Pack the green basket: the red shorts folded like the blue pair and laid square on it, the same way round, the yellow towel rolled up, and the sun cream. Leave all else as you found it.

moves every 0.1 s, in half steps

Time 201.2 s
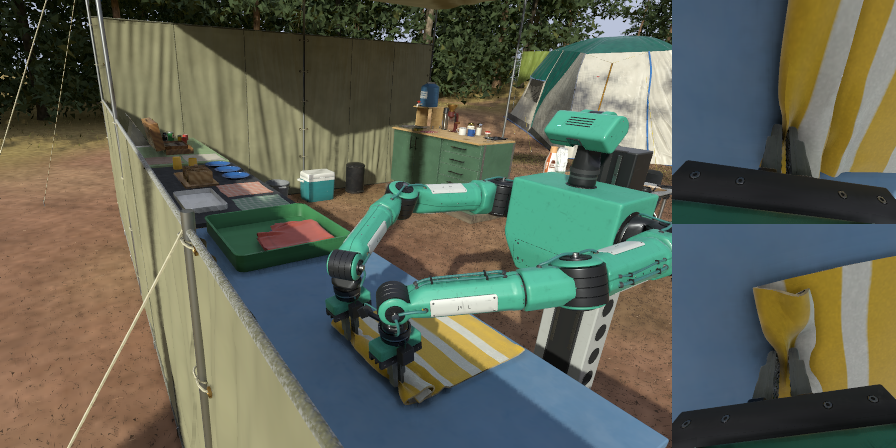C521 R520670482511599507585486551012e558596558 L545670441512599508585486551004e631599436

hold
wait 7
L502498501
hold
L502500501
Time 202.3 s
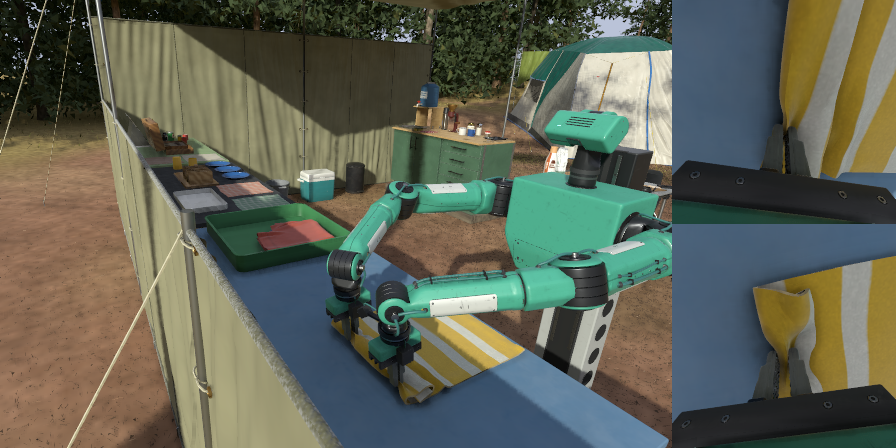C521 R520670482511599507585486551012e558596558 L545670441512599508585486551004e631599436

hold
hold
R503496502497500505500 L503492499496500507500
R504490505492500512500 L504484501491500513500
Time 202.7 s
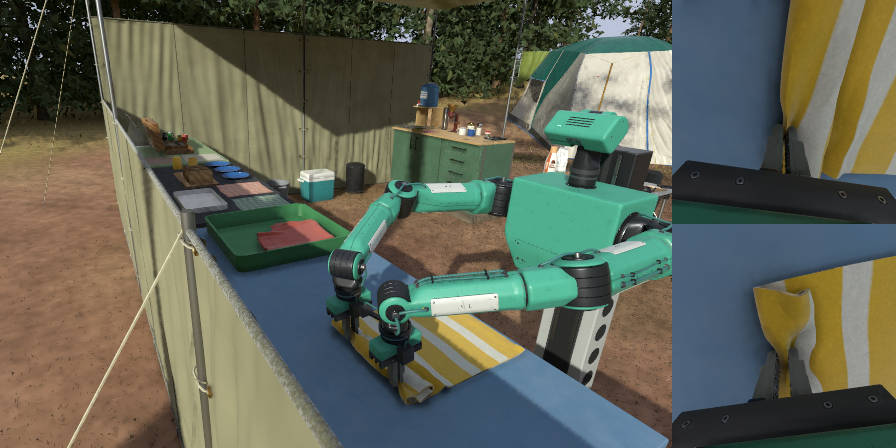C521 R520669482509599506585489552012e558595559 L545669440509599505585490552004e632598435

R506484506488500518500 L506476502488500518500
R506480506487502523500 L508474503486500522500e531458465
R506480506487502523500e493466539 L509476504484500523500
R507482504486500522500e496466538 L509478504486500524500
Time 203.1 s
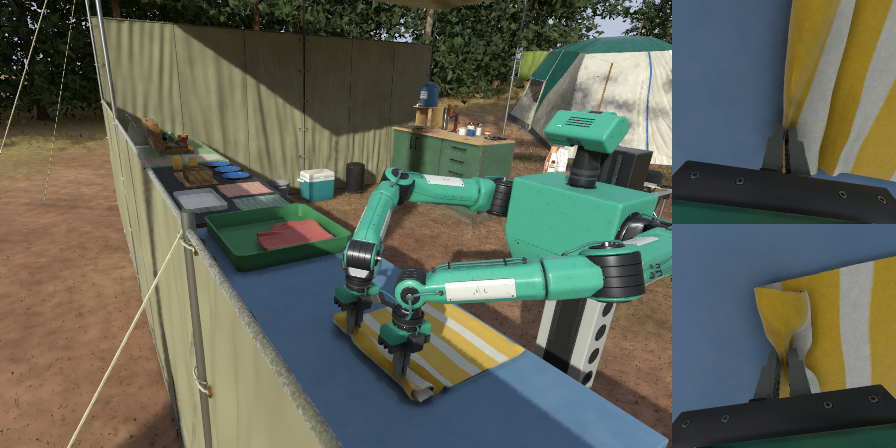C521 R521666483493600496585508551010e555588569 L546665441493600495585509552004e639589426

R508486506484500523500e494474537 L509484504486500524500
R510488507483500525500e496476535 L511486505484500523500
R510490507483500525500 L513488506483500525500
R512488508486500524500 L514488507485500526500
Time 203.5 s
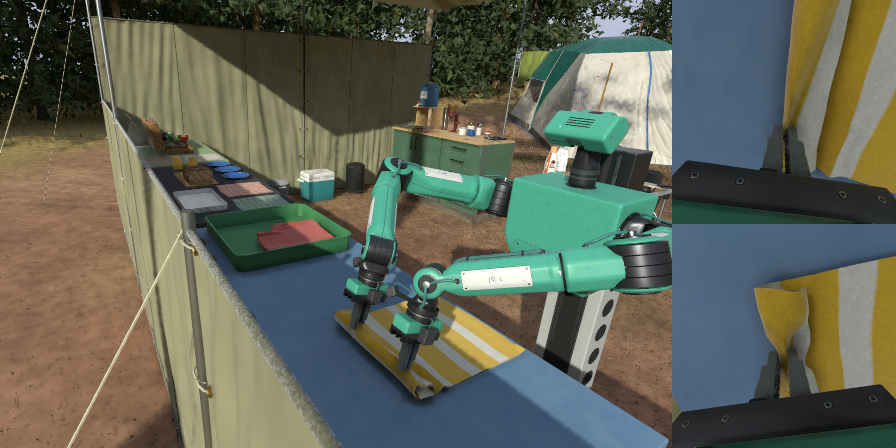C521 R523664484475595484582530549010e554581578 L549662442474595484581530550004e646581421

R512488508486500524500 L516488508486500524500
R513492509486500524490 L516488508484500523500
R515492510484500523500 L517490511484502523500
R516492508484500523500 L517492511484500523500e511478498
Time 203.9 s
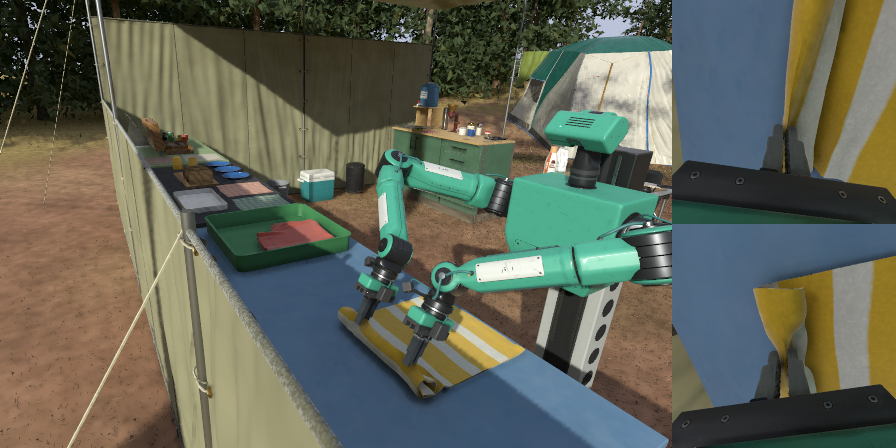C521 R525662486458587474575549545009e555576584 L552660444458587474574549545004e651576418

R512494508489500519500 L513494509489500519500e504486501
R509496504493500514500 L510494507493500514500
L508498503496500507500
R503498502
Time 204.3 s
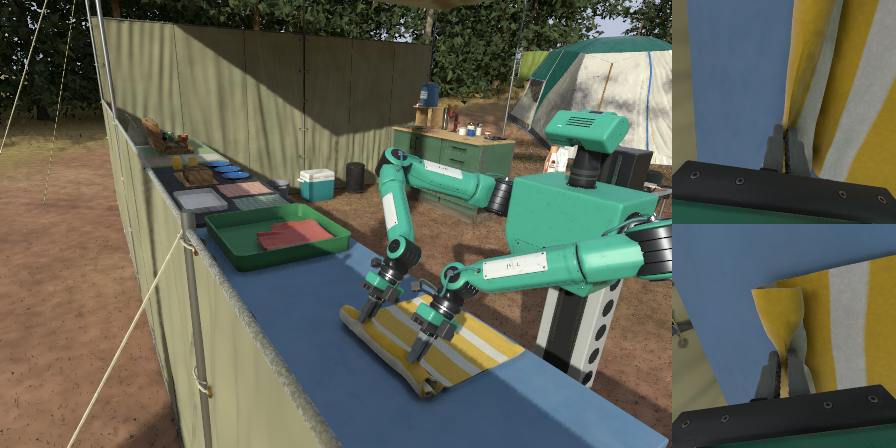C521 R527662486451582471570557543009e555575586 L554660445451582470570558542004e652573417

hold
hold
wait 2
R500498500
R500498500499500502500 L500498500
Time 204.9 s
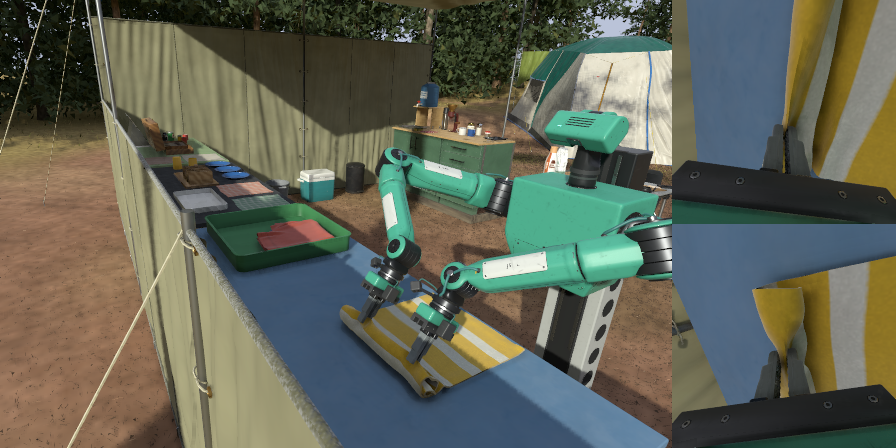C521 R527662487451582471571557543009e555575586 L554660446451582470570557542004e652573418

hold
hold
hold
R500492500496500507500 L502492501496500507500
R502486501492500512500 L502486501491500513500
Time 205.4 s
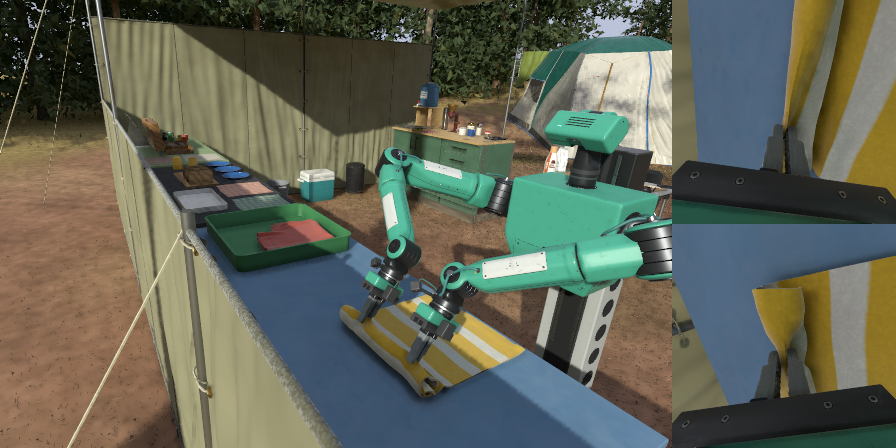C521 R527661486450581470570558542009e555575586 L553659446450581469569559542004e652573418

R505482503489500519500 L503482502488500518500
R508482503487500523500 L507482504487500523500
R511486505486500524500 L513486506486500524500
R516490508485500526500e495514511 L516490508484500523500
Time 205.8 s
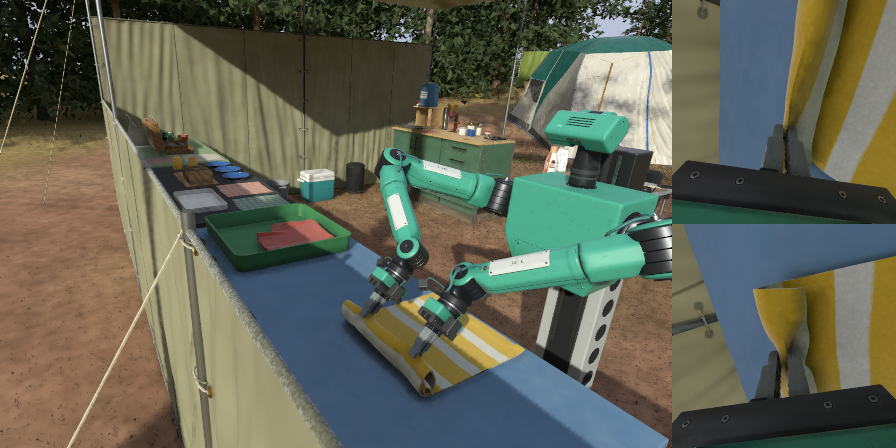C521 R528658487439570463560572536009e554576589 L555656446438569463559572536004e653572417

R523496513484500523500e494520508 L523496513486500522500
R528502516487500520500e494526506 L528504516488500521500
R529508517490500515500 L529512517492500516500
R528512516493500510500 L527518518493500510500e493514500
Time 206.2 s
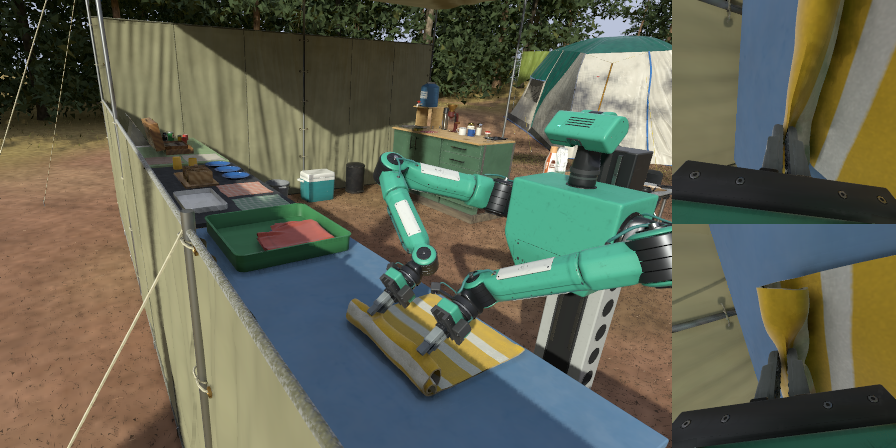C521 R533658490430556457549583529009e553580592 L560657450429556457548583529004e653576416

R525518517498500506500 L525522517
R522522514 L524524514
R516520508 L518522509
R511512505 L511516505
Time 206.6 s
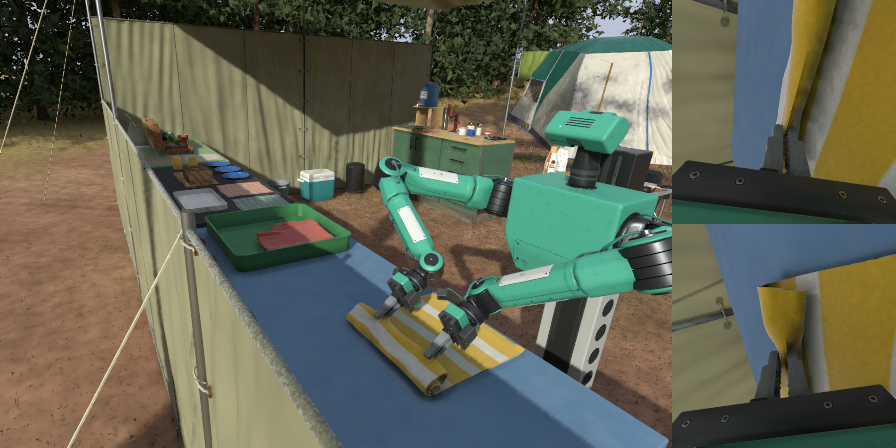C521 R538663493428555456547584528009e552584592 L564662452428554456546584528004e651579416

R507506504 L507508504
hold
R502498501
hold
hold
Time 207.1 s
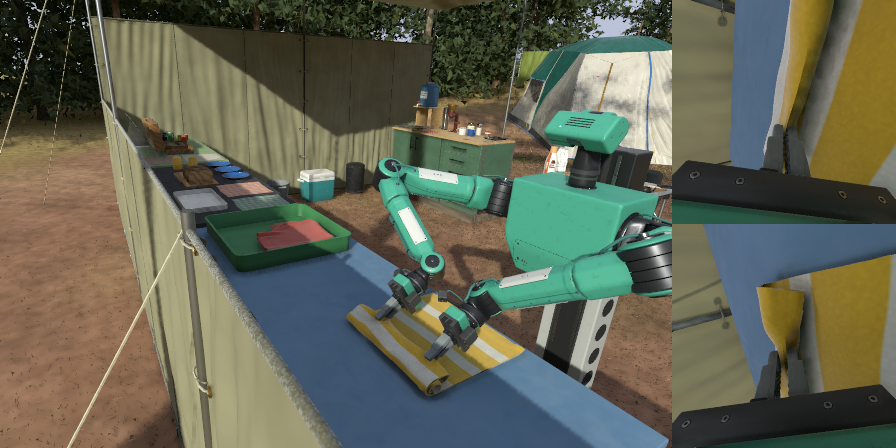C521 R538664493428555456547584528009e552585592 L565664453428554456546584528004e651580416

R502502501501500498500 L503504499502500497500
R502506501503500495500 L503510499504500493500
R501510498506500492500 L498516499506502492500
R499512497505500489500 L495518497506502492500
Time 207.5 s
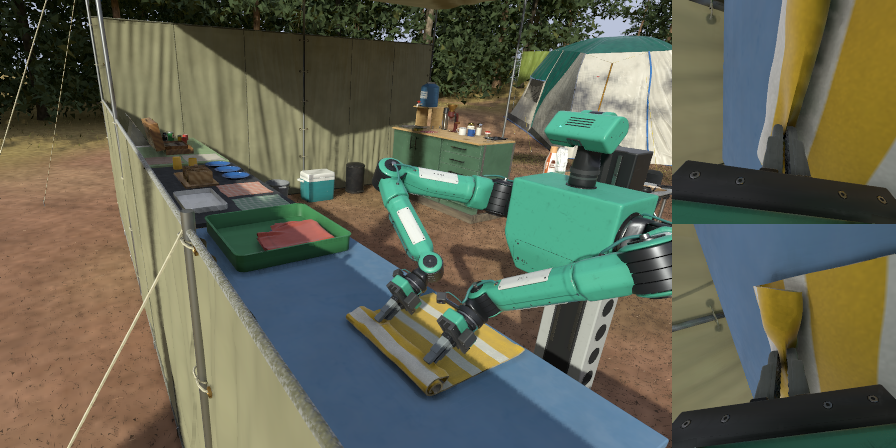C521 R538666493431559458551580531009e552585591 L565666453431559459551580531004e651580416

R494510494e500498493 L491512492504500493500
R488504492501500498500e501498488 L488506489e501516496
R487502491e501500488 L483502489e504526491
R485502490 L484502487e504524491
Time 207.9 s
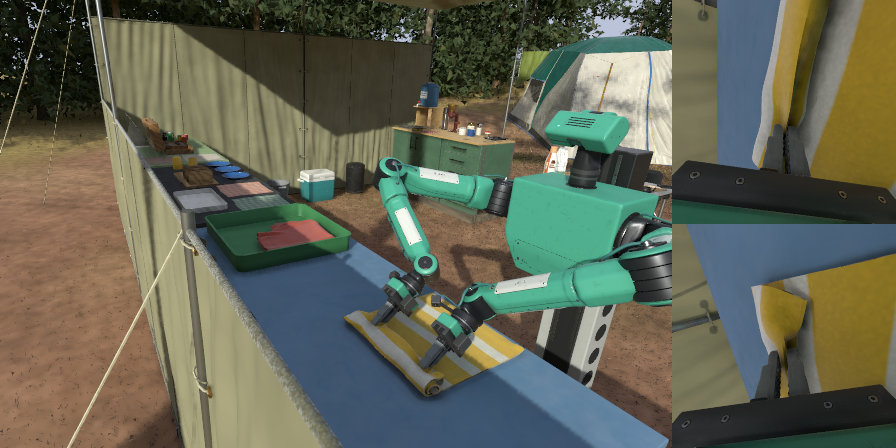C521 R535667492432561459552579531009e552584590 L561668450432561460553579532004e652583415

R488500492 L488500489e499514497
R493500496 L492498494e497508501
hold
hold
hold
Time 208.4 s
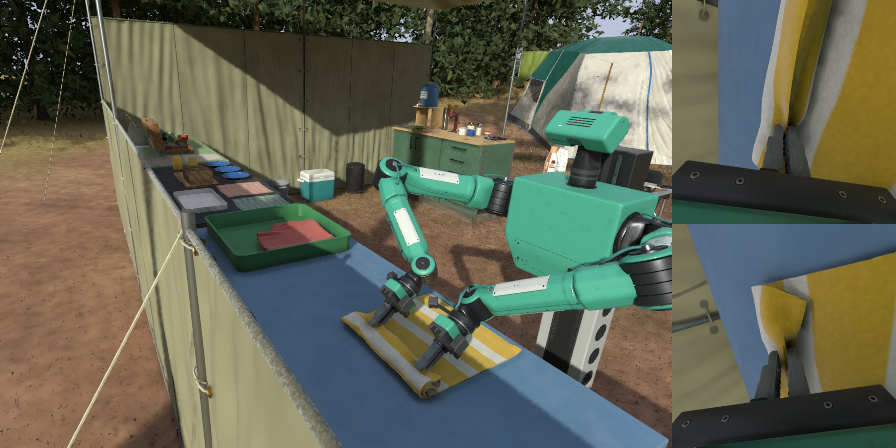C521 R534667491432561459552579531009e552584589 L560668449432561460552579532004e652585414

R498496499502500501514 L498496499498500499515
R496494499 L497494498498498499514
R496492499 L497492498
R498490499 L500492500
